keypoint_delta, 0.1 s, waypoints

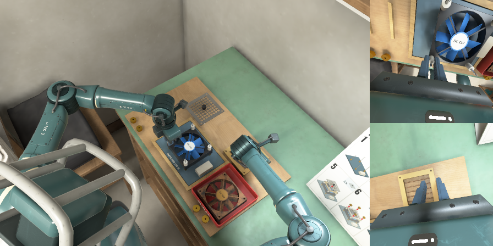R 232 986 487, 41 87 28, 56 0 -83, 26. L -86 970 552, 0 100 0, 57 0 -82, 13. Base. Camera 1854, -2 84 54, 100 3 0

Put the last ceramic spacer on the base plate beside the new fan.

R500500500499501500499501500 L500504499493500513507500492 B500500500
